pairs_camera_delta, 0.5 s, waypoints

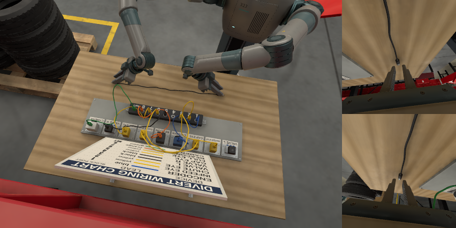R -301 -190 1027, -72 20 67, -12 91 -40, 24. L 264 -124 1011, 68 37 63, 12 -91 40, 24. Base. Camera 1773, 2 -40 -92

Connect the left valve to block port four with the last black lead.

R: position x=-2 y=+13 z=+23 rotation rx=+0.0 ry=-0.3 rz=-0.9 | L: position x=-2 y=+12 z=+24 rotation rx=-0.5 ry=+0.2 rz=+0.4 | base forward=+0 left=+0 turn_left=+0.0
